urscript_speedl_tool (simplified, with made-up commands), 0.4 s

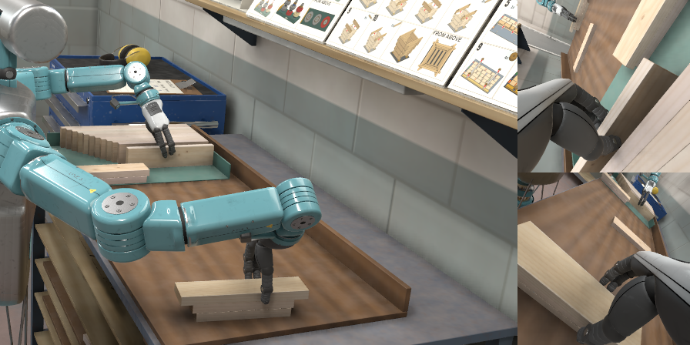R 60 632 1308, 0 100 0, -29 0 96, 69, tips 15 5 125, 22 88 126, 4 88 126. L -196 633 2091, 33 93 13, -43 3 90, 12, tips 16 -30 124, 22 -56 126, 4 -57 125. Base. Camera 696, 3 31 95, 100 -10 0

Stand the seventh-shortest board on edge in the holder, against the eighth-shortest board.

right: speedl(in_tool([-0.002, -0.002, 0.002, 0.00, 0.00, 0.00]), a=5)
right: rq_move(88)
right: set_thumb([0.000, 0.008, 0.000])
right: set_index([-0.003, -0.011, 0.000])
right: set_middle([0.000, -0.014, 0.000])
left: speedl(in_tool([-0.002, 0.003, -0.004, 0.00, 0.00, 0.00]), a=5)
left: rq_move(255)
left: set_thumb([-0.003, 0.031, 0.010])
left: set_index([0.001, -0.021, 0.008])
left: set_middle([-0.001, -0.011, 0.003])
set_base([0.000, 0.000, 0.000])
